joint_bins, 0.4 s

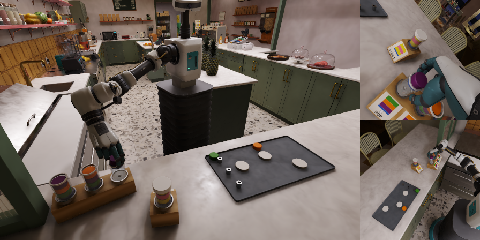R joints 26 67 71 77 -74 -27, 452 -638 160, 0 0 -100, 99 15 0, 57, tips 15 12 124, 24 82 125, 6 87 126, -10 41 64, -22 40 58. Torso joints 429. Base. Camera 996 -711 580, -74 48 -48, 55 83 -2

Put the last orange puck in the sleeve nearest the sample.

133 132 146 132 115 136 145 128 128 128 128 128 128 128 127 128 128 128 129 129 128 129 128 128 128 128
